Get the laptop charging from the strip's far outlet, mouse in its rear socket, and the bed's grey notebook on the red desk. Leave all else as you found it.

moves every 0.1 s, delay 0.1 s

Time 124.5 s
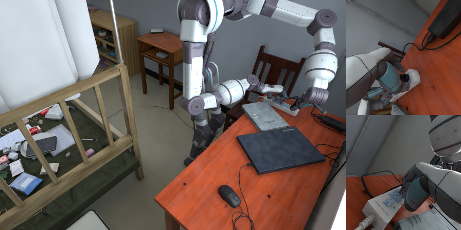C539 R683713544554582481577443472000t530554600i526556653m508554593e530689507 L698711528469587540429507430024t522473653i522411655m508446596e716598576

R484489518i500502501e492501506 L504478495499500500500m500500499
R480498522e488502509 L503472494499500499500m500500498
R479503523i500502501e486502512 L502466495497500497500m500501497
R481506522 L500466498495500496500
R487510514499500501500 L500466501494500495500
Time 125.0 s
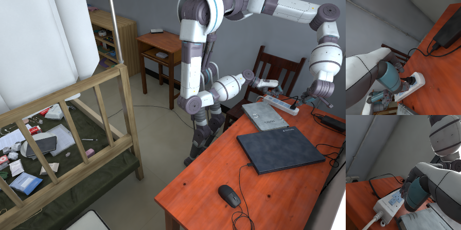C539 R675709554554582480577443472000t530554600i526560654m508554593e525690512 L700697525472589536429507429024t522473653i522412655m509445594e719587580

R494515507 L499468502494500495500e507477514
R499513501i500499500 L499474501495500496500e505480511
R500510501 L499481500497500497500
R499509500 L499491500
R500509500 L500498500
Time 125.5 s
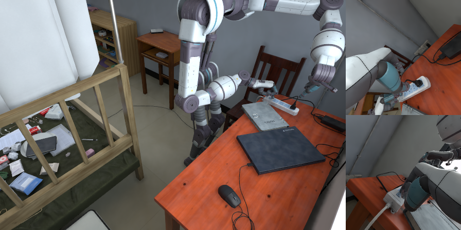C539 R672714556553582480577443473000t530555600i526561654m508554593e523691514 L701682525480594527430506429024t522473653i522412655m509446593e721579586

R500509500
R500510500i500498499
Ri500497499
hold
R501505499
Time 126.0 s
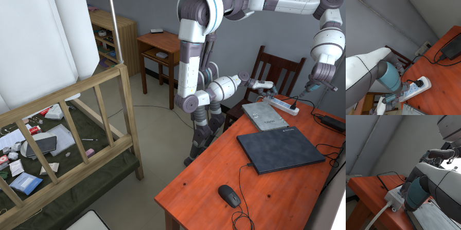C539 R672715557554582480577442473000t530555600i525562654m508554593e523691514 L700682525480594528430506429024t522473653i522412655m509446593e721579585

R501499499500500501500i501495498
R501489499e503499496
R500478498i501495498e504499494
R500465494i500499500e506498493
R500460488501501501500i500502501e506498491
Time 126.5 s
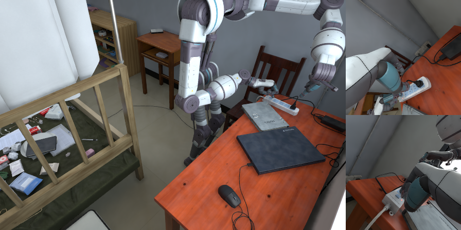C539 R672708556554582480577443473000t530554600i526558653m508554593e524690513 L701682525480594528430506429024t522473653i522412655m509446593e721579586

R501469472501502502500i500502501e504496483
R500487457501504503500e498493476
R500498448501505503500i500499500e495491472
R501498446501505503500
R500500447502504503500
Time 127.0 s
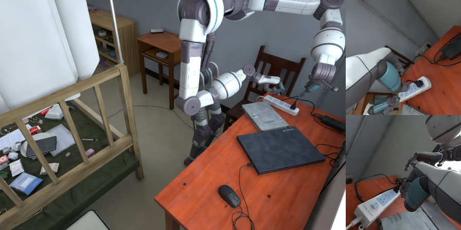C539 R672698537549584479578446467000t530555600i526560654m508554593e524687501 L701682525480594528430506429024t522473653i522412655m509446593e721579586

R500500447502504503500e494489472
R500499447501505503500i500499500e496488472
R500500447501505503500e497487473
R500500447501505503500i500499500e497486474
R500500447501505503500e497486474
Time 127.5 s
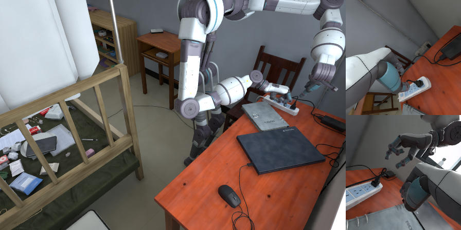C539 R672697509543588478578452460000t530555600i526560654m508554593e521680486 L701682525480594528430506429024t522473653i522412655m509446593e721579586

R500499447501505503500
R501500447502504503500
R501499447502504503500
R500499450501505503500e499485478
R500500469
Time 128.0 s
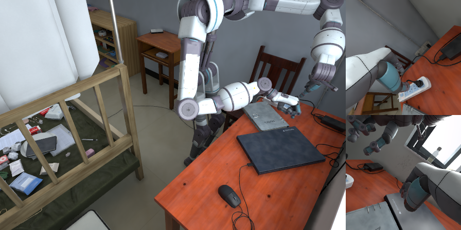C539 R672697481536590477577457452000t530555600i526560654m508554593e520672474 L701682525480594528430506429024t522473653i522412655m509446593e721579586

R500500489
hold
hold
hold
hold
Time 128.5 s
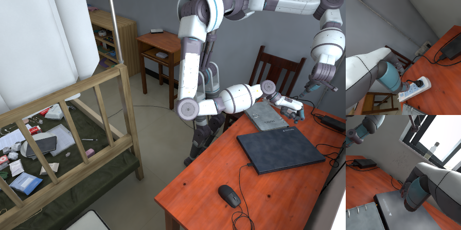C539 R671697476535591476576458451000t530555600i526560654m508554593e520671472 L701682525480594528430506429024t522473653i522412655m509446593e721579586

hold
R500501500
R500501500
hold
hold
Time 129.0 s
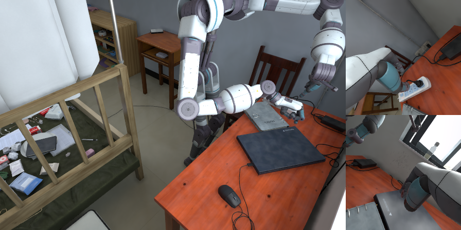C539 R671697476535591476576458450000t530555600i526560654m508554593e520671472 L701683525480594528430506429024t522473653i522412655m509446593e721579586

hold
hold
hold
hold
hold
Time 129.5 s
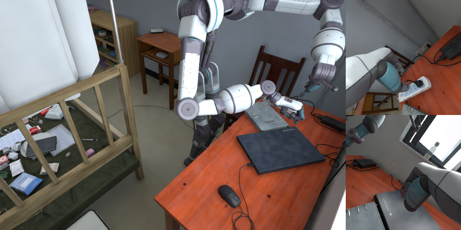C539 R671697476535591476576458451000t530555600i526560654m508554593e520671472 L701683525480594528430506429024t522473653i522412655m509446593e721579586

hold
hold
hold
hold
hold
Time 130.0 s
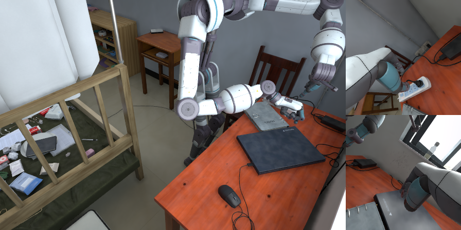C539 R671697476535591476576458450000t530555600i526560654m508554593e520671472 L701683525480594528430506429024t522473653i522412655m509446593e721579586

hold
hold
hold
hold
hold
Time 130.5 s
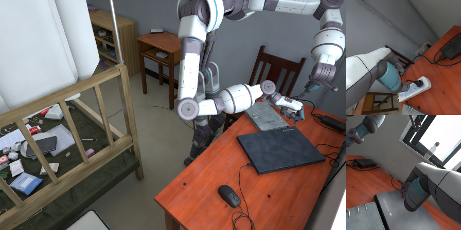C539 R671697476535591476576458451000t530555600i526560654m508554593e520671472 L701683525480594528430506429024t522473653i522412655m509446593e721579586

done
